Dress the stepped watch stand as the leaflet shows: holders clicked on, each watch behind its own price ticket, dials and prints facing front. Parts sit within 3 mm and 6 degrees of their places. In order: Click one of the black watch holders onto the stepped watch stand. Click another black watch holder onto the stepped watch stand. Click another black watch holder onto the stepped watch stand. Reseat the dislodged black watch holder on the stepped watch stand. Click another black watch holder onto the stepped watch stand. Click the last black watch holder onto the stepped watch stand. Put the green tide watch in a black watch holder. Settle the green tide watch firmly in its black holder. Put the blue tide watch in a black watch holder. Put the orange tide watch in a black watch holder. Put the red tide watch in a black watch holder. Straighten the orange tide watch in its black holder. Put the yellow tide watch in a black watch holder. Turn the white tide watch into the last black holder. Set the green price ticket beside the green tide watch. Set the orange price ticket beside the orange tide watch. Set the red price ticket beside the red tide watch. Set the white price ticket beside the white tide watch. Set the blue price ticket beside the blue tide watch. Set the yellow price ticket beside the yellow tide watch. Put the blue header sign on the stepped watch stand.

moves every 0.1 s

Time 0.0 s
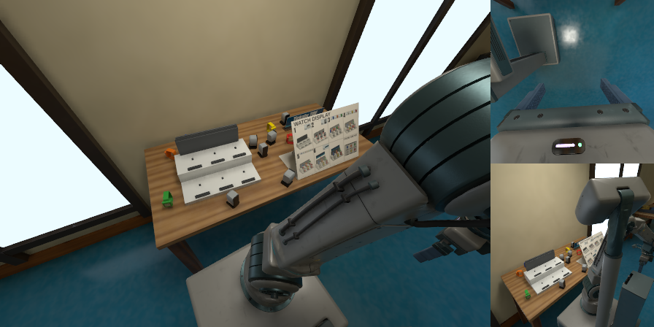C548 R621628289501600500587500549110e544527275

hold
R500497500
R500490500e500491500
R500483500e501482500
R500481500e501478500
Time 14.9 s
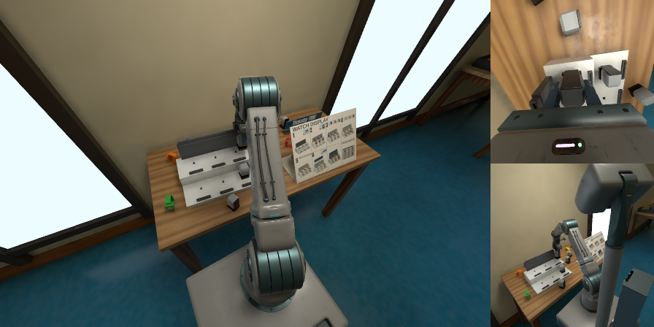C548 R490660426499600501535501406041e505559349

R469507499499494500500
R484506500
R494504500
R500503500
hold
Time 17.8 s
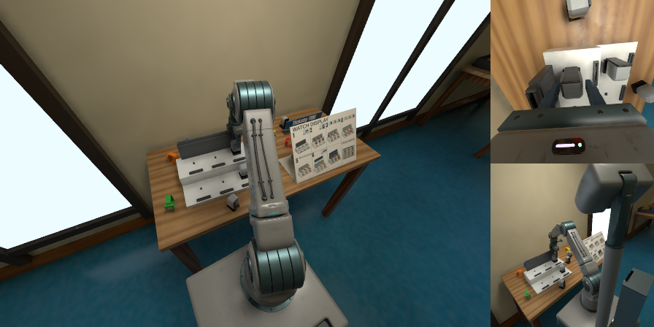C548 R484663427497600499539500408051e502563352

hold
hold
R501500500
hold
hold
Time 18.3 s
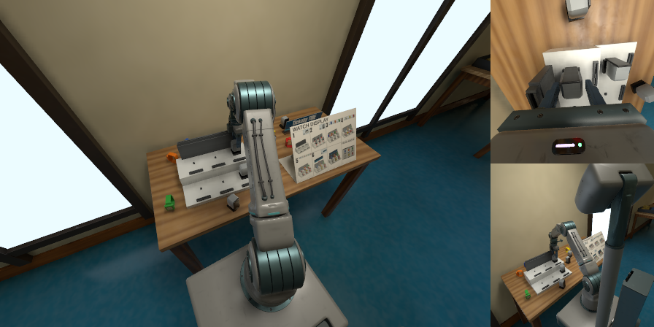C548 R484663427497600498539499408051e502563352

hold
R500495500
R501488500
R505478501
R511473502500499500500
R522477505501498500500
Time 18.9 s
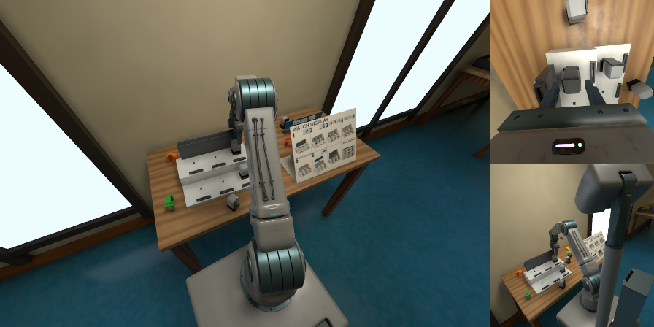C548 R486655427497600498539500408051e503560350

R532488507501497499500
R542507509500497499500
R546523510500496499512
R547536510501496499500
R544540510501496499500
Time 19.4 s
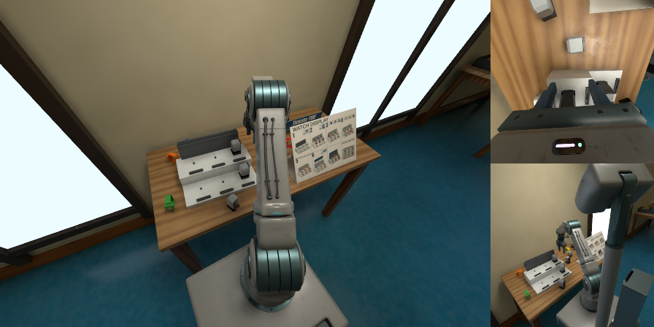C549 R504658431498600499544500410063e512563353

R538537508501497499500
R531530507501498499500
R520519504
R511511502
R504504501500499500500
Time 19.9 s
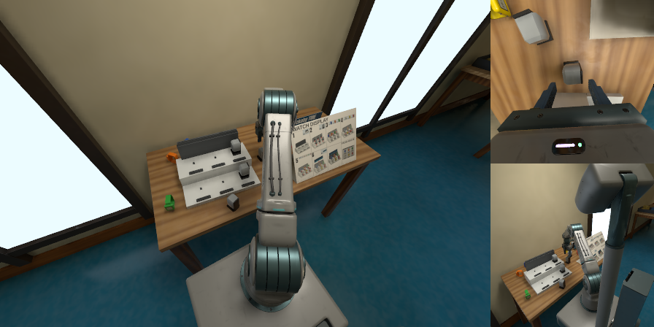C548 R520674435499600500548501412063e518571358

hold
R500500500
hold
hold
hold
R502509500501501499500
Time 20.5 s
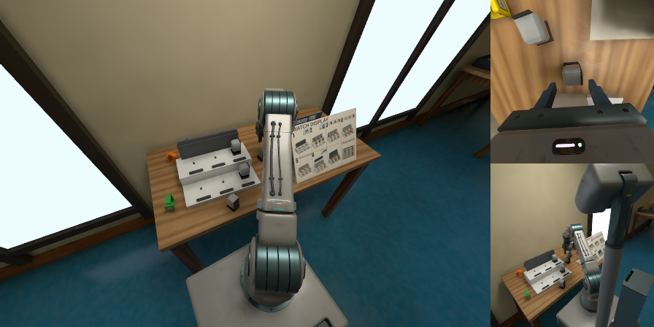C548 R520674436500600500548500413063e519572359

R503519500
R503527500
R501528501e505516508
R500526500
R500522500
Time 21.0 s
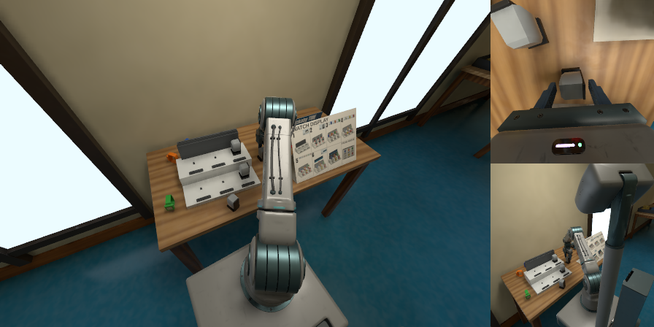C548 R521687436500600501548501412063e520578362

R500515500
R500508500
hold
hold
R500500500500500500471
hold
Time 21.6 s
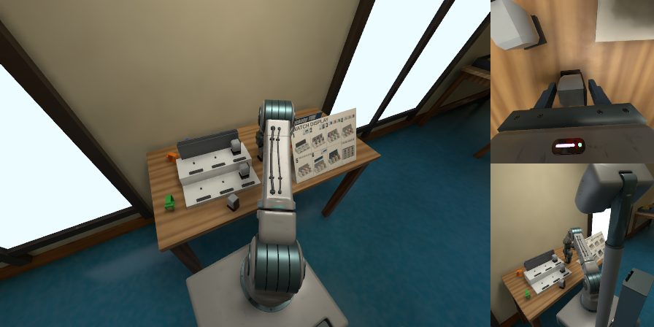C548 R521690436500600501548501412063e520581363

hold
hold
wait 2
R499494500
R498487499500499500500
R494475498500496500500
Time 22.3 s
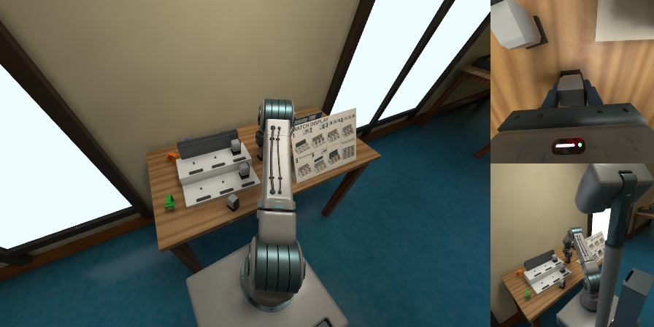C549 R521688436500600501548501412045e520579362

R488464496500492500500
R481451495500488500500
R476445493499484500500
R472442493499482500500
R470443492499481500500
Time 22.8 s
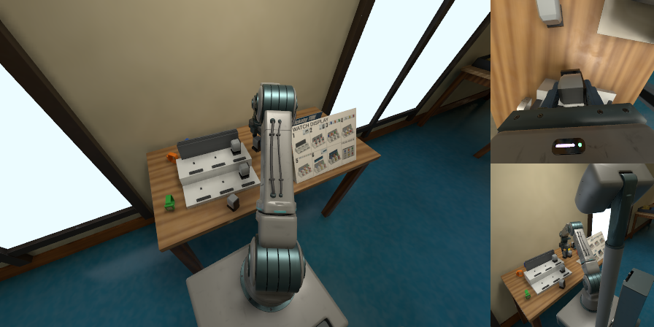C548 R511664433500600501566501425046e516565354

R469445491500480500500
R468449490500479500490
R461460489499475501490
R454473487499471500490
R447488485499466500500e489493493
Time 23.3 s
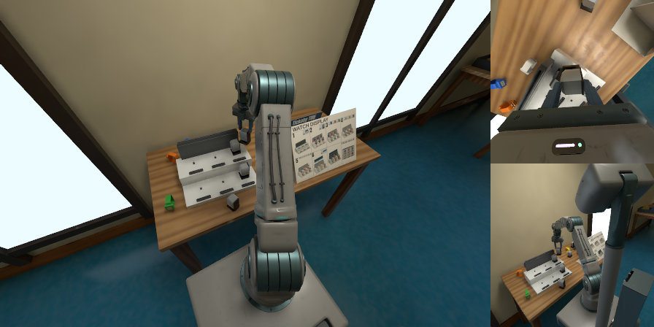C548 R493642427501600501591500459045e510554345

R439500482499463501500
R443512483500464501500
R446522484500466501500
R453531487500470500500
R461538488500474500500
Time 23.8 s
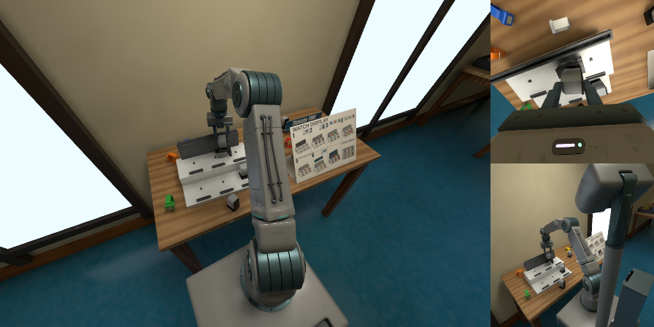C548 R465648418500600500598500518044e503555346

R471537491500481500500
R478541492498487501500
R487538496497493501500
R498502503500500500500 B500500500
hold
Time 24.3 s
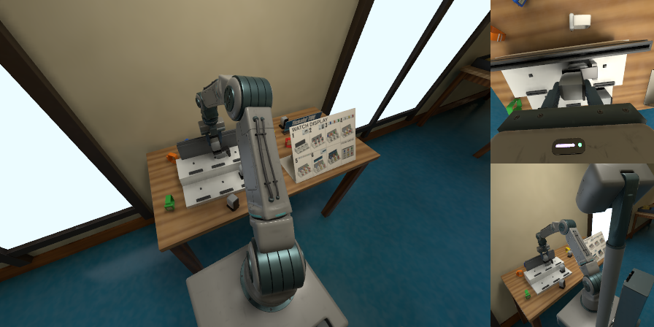C548 R458654417502600503593497536045e498558348

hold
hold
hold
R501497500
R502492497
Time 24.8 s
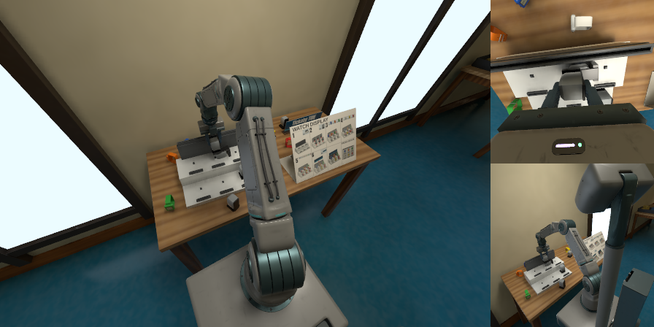C548 R458654417502600502593498536045e499558347

R505486489500500501500
R508484478
R512489464499500502500
R515498453498499502500
R516513451499499502500
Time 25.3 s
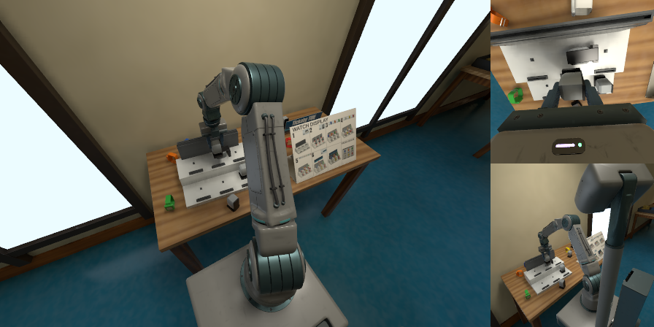C548 R462649403499600502593500537045e504547337

R515526455499499502500
R511540466
R507547476
R504544486499499501500
R502535491
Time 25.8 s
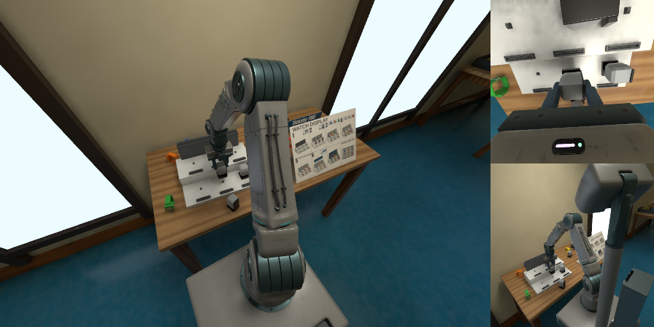C548 R468668387497600500592503538045e505546337

R502522496
R501512498
hold
hold
hold
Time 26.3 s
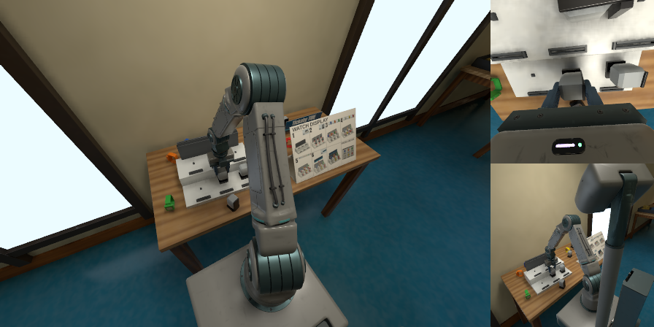C548 R468674386496600500592503538045e504549340

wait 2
R499505502
R498510503501500499500
R499512503
R500511501
R501510500
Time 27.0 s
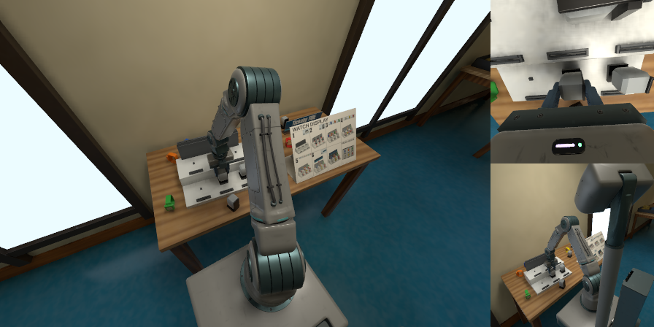C548 R468678388497600501592502538045e502551342

R500510500
R500512500e500507508
R500515500
R500514500
hold
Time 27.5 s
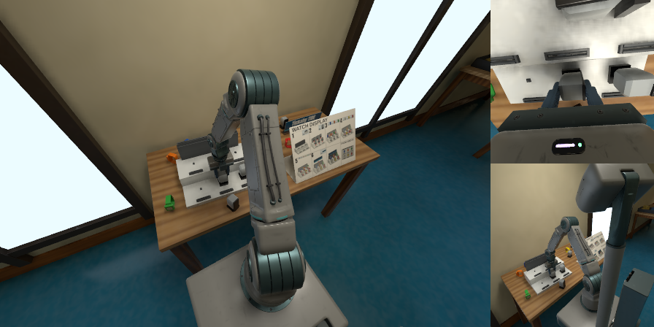C548 R467681388497600501592502538045e502553344

hold
R500504500
R500498500
R500496500
hold
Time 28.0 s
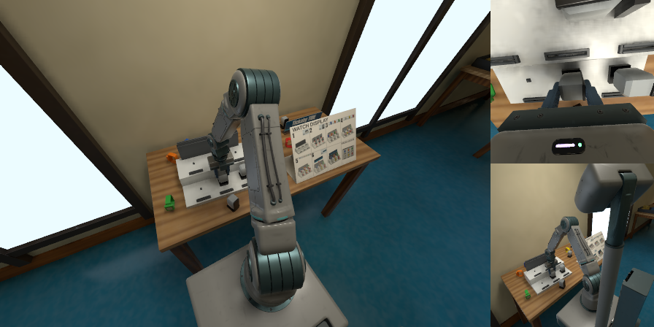C549 R468681387497600501592502538045e502552343

hold
R500496500500500501511
hold
R501498500500500500500
hold
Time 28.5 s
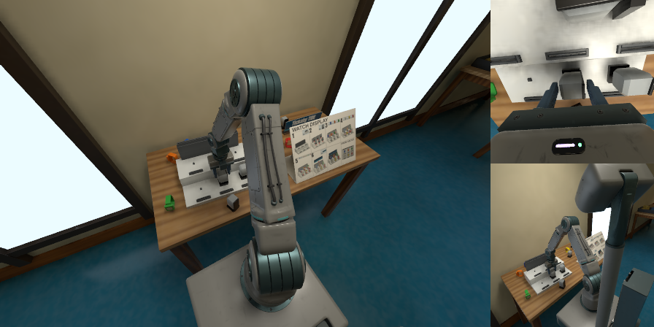C548 R468680388497600501592502538056e503552343

R500501500
hold
hold
hold
R500495500
R500489500
